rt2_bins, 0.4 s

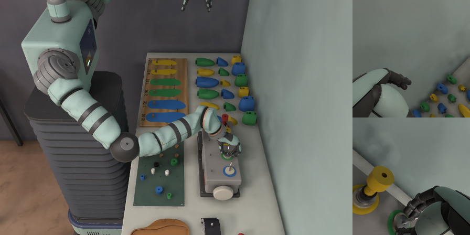R 598 -257 974, 0 -1 -100, 98 -17 0, 24, tips 13 19 105, 20 55 105, 5 55 106. L 471 143 1347, 0 0 -100, -100 0 0, 81, tips 13 10 103, 18 -89 104, 3 -90 105. Base. Camera 411 -997 1873, -1 72 -70, 100 1 0

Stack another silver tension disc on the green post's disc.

0 128 128 145 128 128 128 131 128 125 128 128 135 128 128 135 128 128 128 128 128 128 128 0 128 128 128 128 128 128 128 128 128 128 128 128
